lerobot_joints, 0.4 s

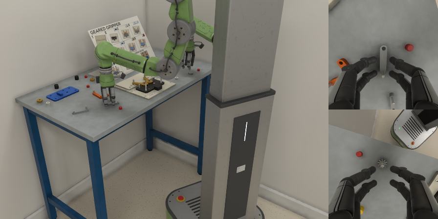R joints -15 -6 40 69 134 128 16, 478 -90 55, 0 0 -100, -68 73 0, 31, tips 19 -23 147, 18 23 147, -18 23 147, -18 -23 146. L joints 46 -7 13 98 132 131 76, 313 444 20, -1 0 -100, -99 17 1, 27, tips 19 21 146, 18 -22 146, -18 -22 146, -18 22 146. Torso joints 829. Base. Camera -1126 855 776, 79 -39 -48, -45 -90 -1
{"right_j1.pos": -15.1, "right_j2.pos": -6.3, "right_j3.pos": 39.7, "right_j4.pos": 68.8, "right_j5.pos": 134.5, "right_j6.pos": 127.7, "right_j7.pos": 16.3, "right_grip.pos": 24, "right_thumb_x.pos": 18.5, "right_thumb_y.pos": -23.5, "right_thumb_z.pos": 146.5, "right_index_x.pos": 18.4, "right_index_y.pos": 23.3, "right_index_z.pos": 146.9, "right_middle_x.pos": -18.4, "right_middle_y.pos": 23.1, "right_middle_z.pos": 146.6, "right_ring_x.pos": -18.4, "right_ring_y.pos": -23.5, "right_ring_z.pos": 146.5, "left_j1.pos": 46.4, "left_j2.pos": -6.9, "left_j3.pos": 12.9, "left_j4.pos": 97.7, "left_j5.pos": 132.0, "left_j6.pos": 130.7, "left_j7.pos": 76.3, "left_grip.pos": 21, "left_thumb_x.pos": 18.8, "left_thumb_y.pos": 20.6, "left_thumb_z.pos": 146.4, "left_index_x.pos": 18.4, "left_index_y.pos": -21.9, "left_index_z.pos": 146.4, "left_middle_x.pos": -18.4, "left_middle_y.pos": -21.6, "left_middle_z.pos": 146.4, "left_ring_x.pos": -18.4, "left_ring_y.pos": 22.1, "left_ring_z.pos": 146.1, "t1.pos": 829.2, "forward.pos": 0.0, "left.pos": 0.0, "turn_left.pos": 0.0}

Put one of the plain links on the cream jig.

{"right_j1.pos": -15.1, "right_j2.pos": -6.3, "right_j3.pos": 39.7, "right_j4.pos": 68.8, "right_j5.pos": 134.4, "right_j6.pos": 127.8, "right_j7.pos": 16.4, "right_grip.pos": 25, "right_thumb_x.pos": 18.5, "right_thumb_y.pos": -23.7, "right_thumb_z.pos": 146.6, "right_index_x.pos": 18.4, "right_index_y.pos": 23.7, "right_index_z.pos": 147.0, "right_middle_x.pos": -18.4, "right_middle_y.pos": 23.5, "right_middle_z.pos": 146.7, "right_ring_x.pos": -18.4, "right_ring_y.pos": -23.4, "right_ring_z.pos": 146.8, "left_j1.pos": 46.5, "left_j2.pos": -6.7, "left_j3.pos": 11.9, "left_j4.pos": 97.3, "left_j5.pos": 133.6, "left_j6.pos": 128.4, "left_j7.pos": 77.7, "left_grip.pos": 11, "left_thumb_x.pos": 18.8, "left_thumb_y.pos": 13.2, "left_thumb_z.pos": 146.4, "left_index_x.pos": 18.4, "left_index_y.pos": -16.3, "left_index_z.pos": 146.4, "left_middle_x.pos": -18.4, "left_middle_y.pos": -15.5, "left_middle_z.pos": 146.3, "left_ring_x.pos": -18.4, "left_ring_y.pos": 15.6, "left_ring_z.pos": 146.1, "t1.pos": 829.1, "forward.pos": -0.1, "left.pos": 0.1, "turn_left.pos": 0.0}
